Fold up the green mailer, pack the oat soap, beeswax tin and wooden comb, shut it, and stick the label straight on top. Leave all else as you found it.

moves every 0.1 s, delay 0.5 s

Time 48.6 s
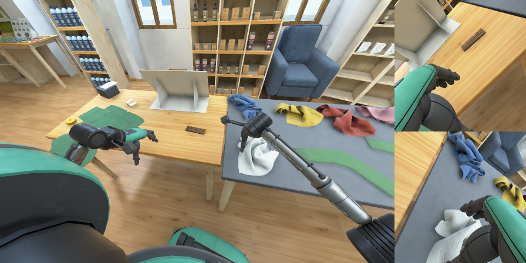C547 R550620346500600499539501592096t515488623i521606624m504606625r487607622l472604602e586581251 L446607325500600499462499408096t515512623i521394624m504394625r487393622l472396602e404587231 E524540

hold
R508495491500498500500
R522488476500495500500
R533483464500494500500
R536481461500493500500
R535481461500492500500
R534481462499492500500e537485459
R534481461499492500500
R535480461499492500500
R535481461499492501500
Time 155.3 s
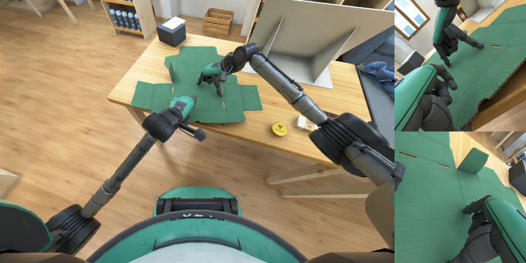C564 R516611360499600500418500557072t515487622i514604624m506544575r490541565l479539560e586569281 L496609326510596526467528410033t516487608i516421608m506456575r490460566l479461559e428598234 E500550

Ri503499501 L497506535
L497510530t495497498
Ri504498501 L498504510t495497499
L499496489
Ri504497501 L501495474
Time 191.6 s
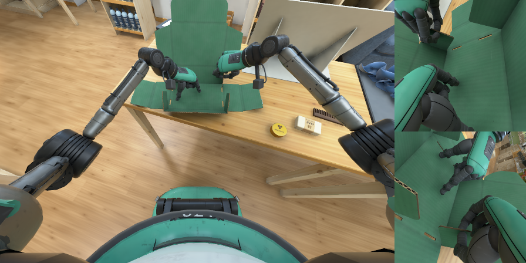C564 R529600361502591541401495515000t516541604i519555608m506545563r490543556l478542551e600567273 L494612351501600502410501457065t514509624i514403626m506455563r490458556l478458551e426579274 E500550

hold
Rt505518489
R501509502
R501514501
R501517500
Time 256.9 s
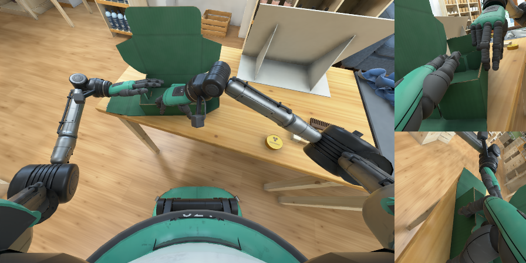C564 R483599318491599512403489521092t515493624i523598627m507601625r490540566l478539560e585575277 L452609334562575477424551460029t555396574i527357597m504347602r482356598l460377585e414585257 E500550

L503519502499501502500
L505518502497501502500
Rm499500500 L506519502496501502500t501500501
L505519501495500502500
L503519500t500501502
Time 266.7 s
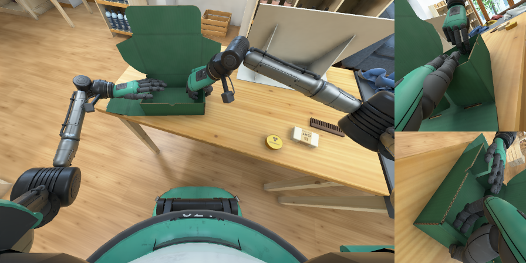C564 R506601341513594531401512503025t514526624i524566625m506565625r490541560l479540555e594556285 L453613338555583498419553474029t555396574i527357597m504347602r482356598l460377585e414586255 E500550

Rt500505499i500499500m500501500l500500499 Lt502501501l497506507
Rt500503499i501500500r500501500 L500512498l498508508
Rr500500502l500499501 Ll498509509
Rt500502499m500501500r500499503l501499502 Lt499499500
Rl501499503 Ll499505505
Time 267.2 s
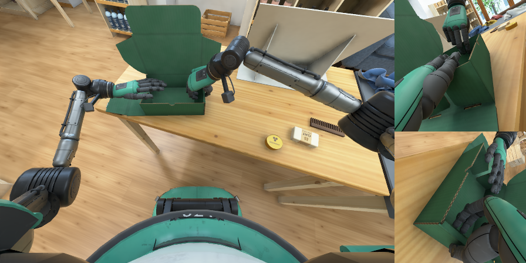C564 R506601340513594530401512503023t514527624i524566625m506564625r490541560l479540554e594556285 L453613338555583497419552474030t555396575i527357597m504347602r482356598l461377585e414586255 E500550

Ri499500500r500499502
Rt501506499m500499500 Lt500500499
R500502502499500500500t502516496i499495499m500495498 L501512499t499499500l500504504
R502502502498500501500t503528491i499489497m500489496r500501498l500501499
R503502503t505539484i498482494m499484493r500500497l500500498 Lt498499500l500503503
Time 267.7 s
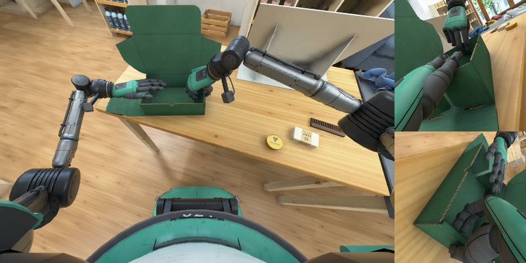C564 R506601340513594530401512503025t514525624i524566625m506565625r490542561l479540554e594556284 L453613337555583497419553474030t557397575i527357597m504347602r482356598l459379587e414586255 E500550

R502502502497500501500t504536484 Ll499503503
R500501502497500501500i498488496m499489495r500500497l500501498 Ll499503503
R501500503497501501500t503526488i498488496m500487495l501501498
R502500503497501501500r500501497l501501498 Lt499500501
R503501503t503527487i498486495m500485494l500501498
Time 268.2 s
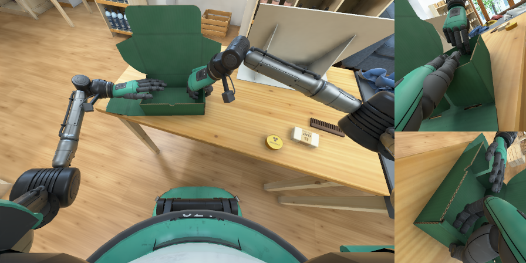C564 R506601341512595529401512503019t514529623i524564625m506562624r490541562l479540556e594556284 L453613337555583497419553474029t556396574i527357597m504347602r482356598l461379587e414586255 E500550

R504501503498500503500t502525489m499486494
R504501503499500507500t502526487i498485494m498484492r499501499l500501499 Lt501501501l499504505
R505501502499500511500t502527486i497484493
R505501502500501512500m497483491r500501499e514504487 Ll499504505
R505501502500501513500r500501499
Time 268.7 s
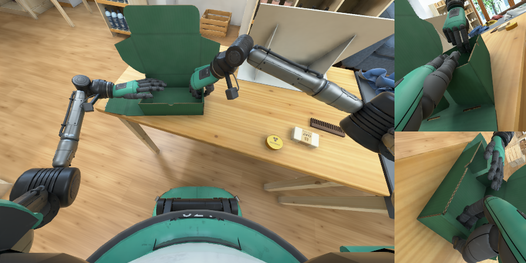C564 R508601341510596525401510503004t515540622i523558624m507558623r490541558l479541553e595556284 L453613337555583497419553473029t555396574i527357597m504347602r482356598l460377585e414586255 E500550

R505501502500500512500
R504501501500500510500
Rt507526487i499484493m505481490 Lt499500501
hold
hold
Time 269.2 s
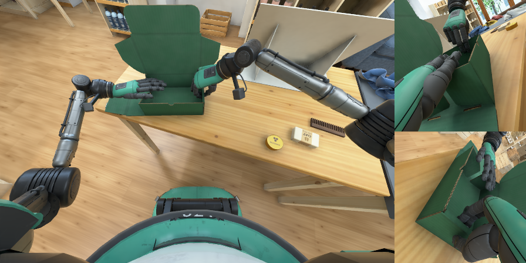C564 R509601341496597524400495503003t513541621i522558624m504559624r490543556l478542551e600558279 L453613337555583497419553474029t556396574i527357597m504347602r482356598l460376584e414586255 E500550

R502503502500501499500t506523490i500486494m506484492 Lt501501500
R501506502t505516494i501489496m506487494l500500499 Ll499506506
R501509502500501498500t504511496i501491497m505489495 Lt500500501
R501513500499500498500t502508498i499493498m501491496 Ll498506506
R501515499499500497500t501505499i498494498m500492497 Lt501500501l498505505
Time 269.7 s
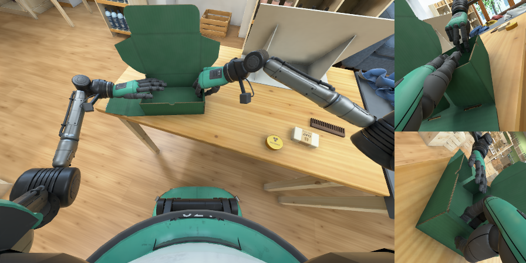C564 R509601341485596524401484502003t510541621i521558624m499560624r490543556l478542551e602560276 L453613337555583497419553474029t556396575i527357597m504347602r482356598l460376584e414586255 E500550

R501518500t501504499i499495498m500493497 Lt500500501l498505505
R501515501499500497500t503504499m499492496
R502516501t503504499i500497499 Lt501501500l499504504
R502517501498500497500t503504499m499493497 Lt501501500
Rt504507498m500497499 Lt500500501l500503504
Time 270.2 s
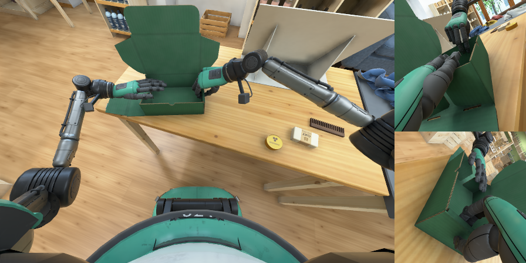C564 R509602342487596525401485503004t512540622i524558625m506560625r490543556l478542550e601560277 L453613338555583496419552473029t555396574i527357597m504347602r482356598l460378586e414586255 E500550

Rt504507498
Ll501504504
hold
Rm500496499 Ll501505505
Ll500505506
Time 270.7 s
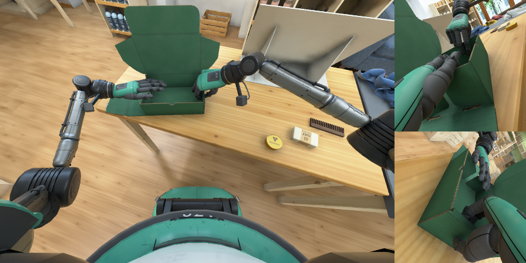C563 R508604342489596526401488502005t512538623i524557624m506559624r490543555l478542550e600561278 L453613338555583496419552473029t555396574i527357597m504347602r482356598l459378586e414586256 E500550

R503517500 Lt501501501
R503519500
R502521500 Ll500504504
R502524500
Ll500503503
R503524500 Lt501500500l500504504
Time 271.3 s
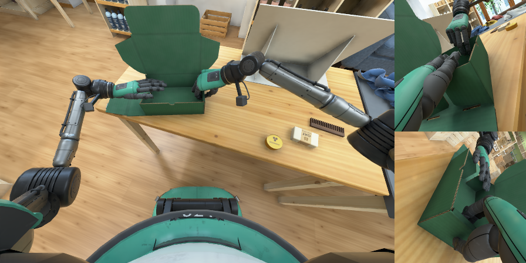C564 R508604342489596527401488502005t513538623i524558624m507559624r490543555l478542550e601561278 L453613338555583496419553473029t555396574i527357597m504347602r482356598l460378586e414586256 E500550

Ll500504505
hold
Lt501501500l500504505
Ll500504504
Lt500500501
Lt500500501
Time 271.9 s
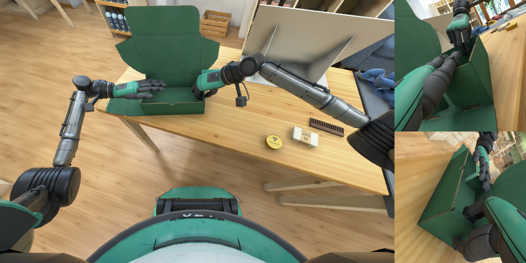C563 R508604343488595528401487502005t513538623i523557624m507559624r490543554l478542550e601561278 L453613338555583496419552473029t556396574i527357597m504347602r482356598l460378586e414586256 E500550

R503520500 Ll500503504
R503515500t502505499i499498500m500497500
R503511500t501502500i500499500m500499500 Lt501501501l500504505
R502506500t500499500i500500499m500500499r500500499 Lt499500501
R502502500t500498500i500501499m500501499r500500499 Lt500501501
R501498501497500498500t500500499i500498499m500498499 Ll500506506
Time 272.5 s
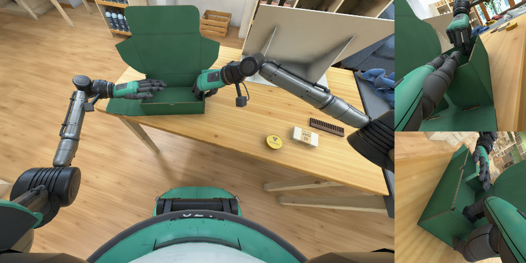C563 R508604343488595528401487502005t513538623i523557624m507559624r490543554l478542550e601561278 L453613338555583496419552473029t556396574i527357597m504347602r482356598l460378586e414586256 E500550

R500496501498500494500i500499500m500499500 Ll499506506
R498496501499500489500t500497500i500501500m500501499 Lt499500501
R497496501499500486500t501492501i500505500m499505499r500499502l500500502 Lt499500501
R496497501499500486500t501491502i499507501m499506500r500498506l500499503
R497499501499501490500t502493502i500506501r500498505l501498506 Lt498500501l498504505
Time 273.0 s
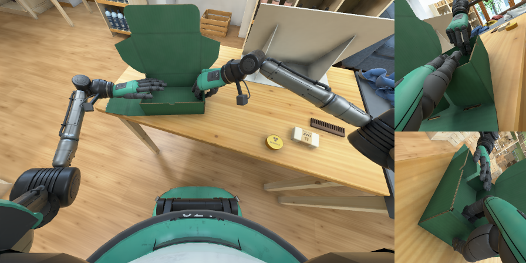C564 R509603341490596525401489502008t513537623i524559624m507561624r490544555l478542550e601560277 L453613337555583497419553473030t557397574i527357597m504347602r482356598l461377584e414586255 E500550

Rt501496501i500503501m500501501r500498507l501499503
R500502501500500499500l501499505 Lt498500501l498505506
Rr500500504l501499504 Ll499506506
Rr500500502 Ll499507507
Rt501501500i500498500r500500503l500499502 Lt499500500l499507507
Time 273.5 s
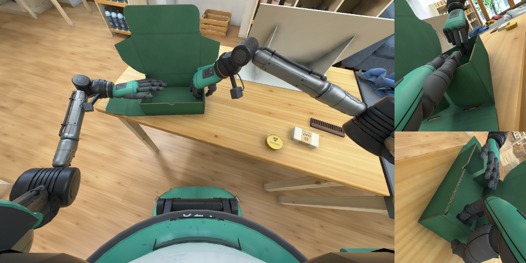C564 R509601341507597524400506502019t514531623i524564625m506565624r490542556l478542552e596557283 L453613337555583496419552473030t556396574i527357597m504347602r482356598l461379586e414586255 E500550

R499501502t501508499i499495499m500497499r500500501 Ll499505505
R499501503500499500500t500502500i500497500m500498500r500500501l500500501 Lt498499500l499504504
Rt500504500i500495500m500496500
R499501503t500502501i500496500m500496501 Ll499503504
R499501503499499500500i500494499m500496500 Lt501500500
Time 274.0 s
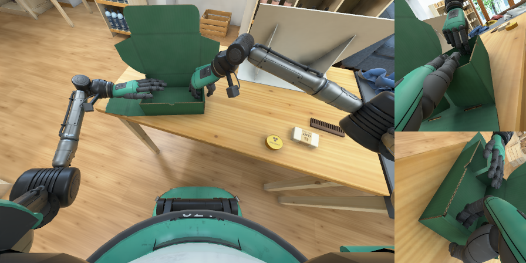C564 R508601341511597524401510503024t514527624i524567626m506567625r490541564l479539558e595556284 L453613338555583497419553474029t555396575i527357597m504347602r482356598l460378586e414586255 E500550

Rt500504500i500494500m500495500 Ll499504504
R500502503t500505500m500495500 Lt501501500
R500502503500500503500t500506500i500501500m500495500 Lt501501500l499508508
R502502503500500507500t500503500m500500499e509501494 Lt501500500l499509509
R503502502500500511500t501515494i498491496m499494496r500500499l500500499 Lt500499500l499505505
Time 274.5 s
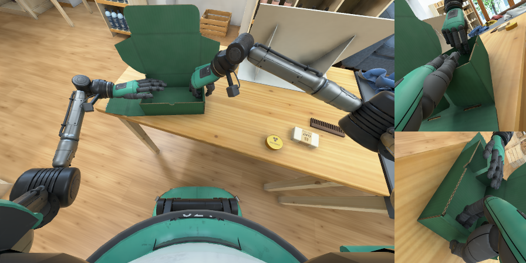C564 R508601342510596524401510502014t515533625i523561625m506562625r490540566l479539560e594556285 L453613337555583497419553474029t554395574i527357597m504347602r482356598l460376584e414586255 E500550

R503501502500500512500t503528486i497483494m499486492r500500497l501500497
R502501502500500513500t505536479i496478491m499480489 Lt499500500
R502500502500500513500t505534481r500500497 Lt501501500l499503503
R502500502500500510500m499481490r500500497l501500497 Lt501501500
Lt501500501l499503503
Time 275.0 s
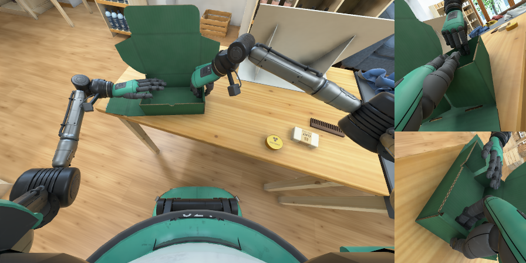C564 R508601343506597524400506501008t515536625i524559626m506559626r490540566l479539560e595556284 L453612338555583498419553474029t555396574i527357597m504347602r482356598l460378586e414586255 E500550

Rr500500497 Lt499500501
R499501501r500500497l500500498 Lt499500501l499504503
Lt500500501l499504503
Lt499500501l499504503
Rt505533482r499501498l500501498 Ll499504502
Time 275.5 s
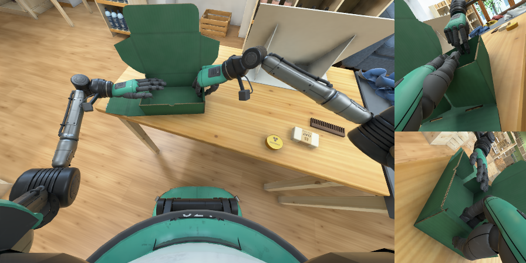C564 R508601342486596524401485501003t514539623i523556625m503558625r490540562l479539556e600560278 L453612338555583498419553474029t555396574i527357597m504347602r482356598l460377586e414586255 E500550

hold
L501515498t498500500l498506504
L501513498t501501501l498504502
Rr500502499l500501499 L501514498l498502501
L500515498l498501501
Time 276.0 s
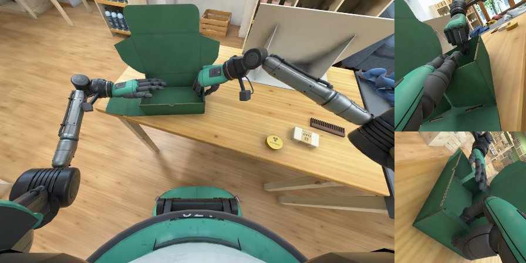C564 R508601343485596524401484501003t515540623i524557625m509558625r491540558l479539553e600560278 L453612338555583498419553474030t557397575i527357597m504347602r482356598l461377585e414586254 E500550

L500514498t505503502l498501502
L500514498497500500500t505504503
hold
Rt506533482m496480489r500501500l500501500 Lt506504504l497503504
L500514497t505504504
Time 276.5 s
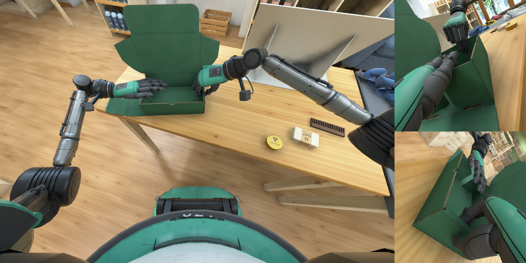C564 R508601343485596524401484501003t515539623i524557625m509558625r490542556l478541551e600560278 L453613338555583495419552473027t552394573i527357597m504347602r482356598l461379585e414586255 E500550

R499502501t505526487i497484493m497484492 Lt505504504
R499505502500500499500t505521491i498486495m500487494 Lt505504503
R499508502t505518493i498488496m500489495 Ll497504505
R499511502500499498500t504515494i498490496m499491495 Lt506505503
R499514502499499498500t504514495i497492497m499492496
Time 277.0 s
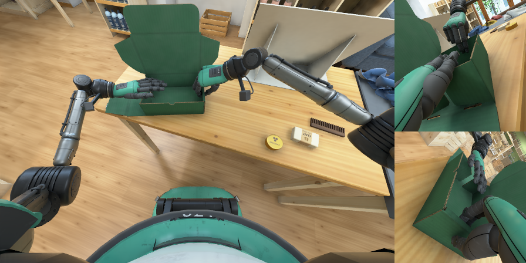C564 R508601343485596524401484501003t515539623i524557625m507558625r490543556l478542551e600560278 L453613338555583496419552473028t555395573i527357597m504347602r482356598l461377584e414586256 E500550

R499516502499500497500t504512496
R500519502499500497500t504512496i498493497m500493497 Lt504503503
R500518502499500497500t504511497i499494498m500494498 Lt502502503l498505506
R500516502t501512496i499494498m500495498
R500516502498500498500 Lt502503503l498506506
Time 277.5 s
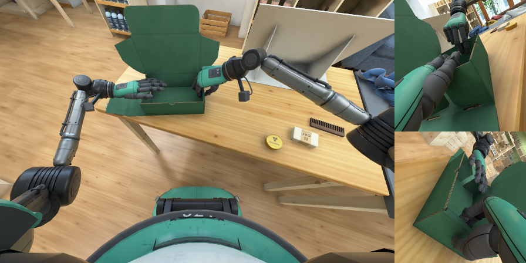C564 R508602343486596525401485500004t515538624i524556625m506558625r490543556l478542551e600560278 L453613338555583496419552473030t556397575i527357597m504347602r482356598l460376583e414586256 E500550

Rt501512496 Lt504503502l499506507
Lt503503502l499506507
Rt501511497 Lt503502502
Rm500496499
Ll500507507
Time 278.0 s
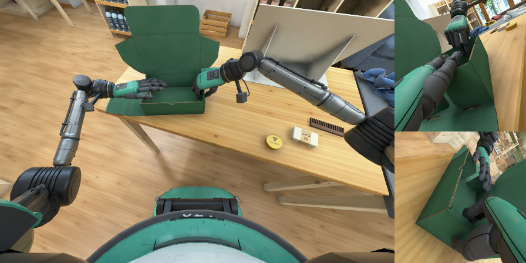C563 R508604344488596526401488500004t515537624i523556625m506557624r490544555l478542551e599561279 L453613338555583497419553474030t556397575i527357597m504347602r482356598l459377585e414586256 E500550

hold
R501516502 Lt501501501
R501518502 Ll500505506
R501521502 Lt501501501l500504505
R501524502 Ll500505506
R501526502
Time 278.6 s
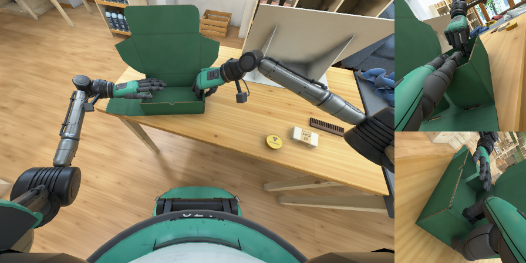C563 R508604344488596526401488500005t515537624i523556625m506557625r490544555l478542551e599561279 L453613338556583497419553474030t557397575i527357597m504347602r482356598l459377585e414586256 E500550

hold
Lt501501501
hold
hold
R502521501 L501514500495501501500
